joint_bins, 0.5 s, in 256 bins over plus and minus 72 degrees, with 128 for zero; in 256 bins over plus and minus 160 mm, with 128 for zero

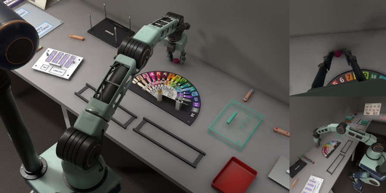R joints -16 67 1 45 -1 53 0, 754 209 25, 25 7 -97, 29 -96 0, 46. Torso joints 310. Base. Camera -277 -563 1238, 47 45 -76, 69 -72 0

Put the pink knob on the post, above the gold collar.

128 128 128 128 128 128 128 26 128 128 128 128
